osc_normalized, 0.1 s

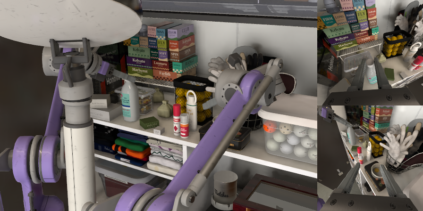R 429 -32 1383, 48 72 -50, 83 -56 0, 61. L 480 320 1392, 84 -22 -50, -26 -96 -1, 24. Camera -497 -502 1779, 76 55 -36, 57 -82 -4

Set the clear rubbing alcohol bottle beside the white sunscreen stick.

[0.000, 0.000, 0.000, 0.000, 0.000, 0.000, -0.53, -0.008, 0.000, 0.053, 0.000, 0.000, 0.000, 0.47]
